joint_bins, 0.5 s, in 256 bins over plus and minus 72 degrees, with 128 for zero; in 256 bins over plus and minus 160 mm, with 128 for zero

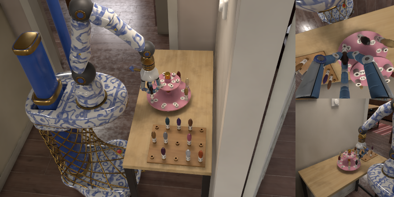R joints -1 6 10 135 -1 39 -34, 357 57 953, 1 0 -100, 70 72 1, 14, tips 0 -15 146, 13 8 146, -13 7 146. Torso joints 541. Base. Camera 601 -1028 2070, -16 67 -73, 99 15 -9

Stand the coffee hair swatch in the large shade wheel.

128 132 128 130 128 123 128 0 128 128 128 128 128 128 128 128 128 128 128 128 128
